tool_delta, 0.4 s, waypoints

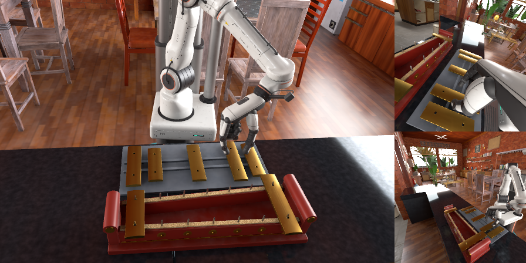R 185 639 721, 4 94 -33, -99 -1 -14, 27, tips 21 33 177, 22 100 178, 9 62 105, -14 57 94, -31 55 85. Base. Camera 711, 5 62 78, 100 -8 0

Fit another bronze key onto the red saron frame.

R486499536502499500499t500500500i500499500m500500500r500500500l501500500 B500500500
